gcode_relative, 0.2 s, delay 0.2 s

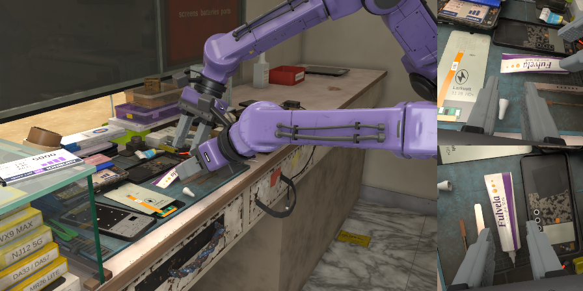R 652 -286 67, 41 10 -91, 63 -75 20, 38. L 664 -176 61, 50 -65 -57, -80 -60 0, 28. Camera 775 547 378, -21 -91 -35, -97 23 0

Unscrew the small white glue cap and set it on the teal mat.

T1 G91 G1 X-7.1 Y-2.4 Z18.7
T2 G91 G1 X-7.8 Y9.9 Z14.2
